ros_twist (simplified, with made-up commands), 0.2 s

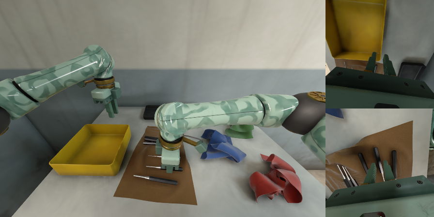R 448 -25 869, 0 0 -100, -100 9 0, 21. L 616 213 979, -1 1 -100, 99 -17 -1, 21. Base. Head 0 32. Camera 227 0 1242, 85 0 -52, 0 -100 0

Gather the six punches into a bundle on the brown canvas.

right_twist: {linear: {x: -0.058, y: 0.017, z: 0.056}, angular: {x: 0.00, y: 0.01, z: -0.13}}
right_gripper: {position: 0.025}
left_twist: {linear: {x: 0.000, y: 0.000, z: 0.000}, angular: {x: 0.00, y: 0.00, z: 0.00}}
left_gripper: {position: 0.021}
cmd_vel: {linear: {x: 0.000, y: 0.000}, angular: {z: 0.00}}
head: {pan: 0.00, tilt: 0.00}
